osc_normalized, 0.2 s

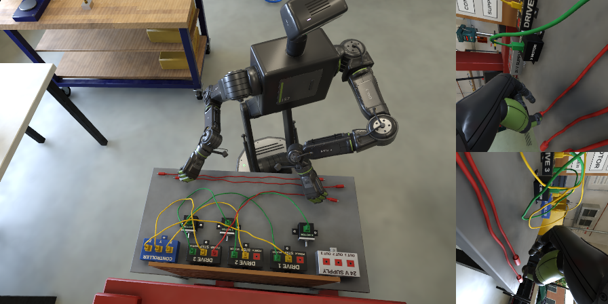R 184 -530 44, -26 -72 -64, 94 -33 -1, 11, tips 15 28 124, 15 65 126, 6 43 74, -10 40 66, -22 39 59. L 439 -3 43, 20 60 -77, -95 32 0, 11, tips 15 -29 124, 15 -66 125, 7 -43 74, -10 -40 66, -22 -39 60. Base. Camera 718 -380 1137, -47 6 -88, 26 96 -8

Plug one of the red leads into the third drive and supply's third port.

[0.000, 0.000, 0.000, 0.000, 0.000, 0.000, 0.76, 0.000, 0.000, 0.000, 0.000, 0.000, 0.000, 0.000, 0.000, 0.000, 0.000, 0.000, 0.000, 0.000, 0.000, 0.000, 0.033, 0.113, -0.002, 0.146, -0.045, -0.009, 0.78, 0.000, 0.000, 0.000, 0.000, 0.000, 0.000, 0.000, 0.000, 0.000, 0.000, 0.000, 0.000, 0.000, 0.000, 0.000, 0.000, 0.000, 0.000]
